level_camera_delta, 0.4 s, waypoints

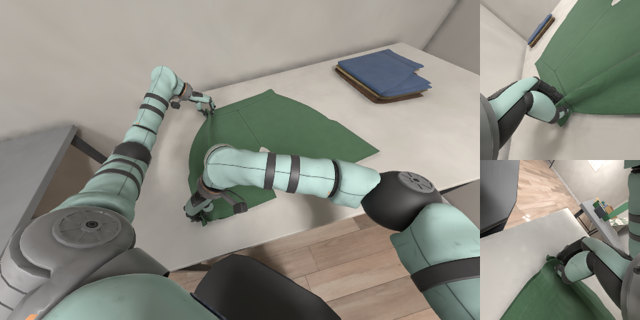R -148 436 130, 0 100 0, -94 0 -34, 0, tips 12 41 99, 18 51 104, 3 51 104. L -189 434 555, 0 100 0, -94 0 -35, 1, tips 14 -35 102, 18 -49 105, 2 -49 104. Base. Head 28 42. Camera 448, -10 81 57, 99 12 0

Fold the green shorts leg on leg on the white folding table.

R504502502500500500500t506525483i498475488m501487494 L502503501500500500499t505466478i498527485m502514494 B500500500 E500500
